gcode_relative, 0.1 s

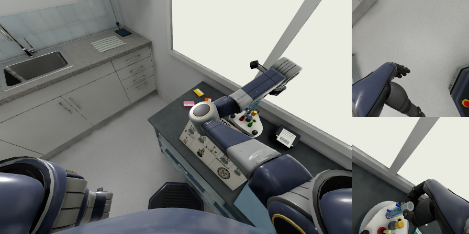R 558 -414 1125, 2 0 -100, 65 -76 2, 15, tips 15 31 124, 24 59 125, 7 62 125, -10 42 56, -22 42 51. L 29 467 594, -38 -44 -81, -38 -72 57, 96, tips 15 12 123, 21 -106 124, 4 -106 125, -13 -107 122, -28 -104 102. Base. Camera 105 4 1570, 57 2 -82, 4 -100 0

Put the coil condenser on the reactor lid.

T1 G91 G1 X0.0 Y0.0 Z0.0 A0.0 B0.0 C0.0 S0.0
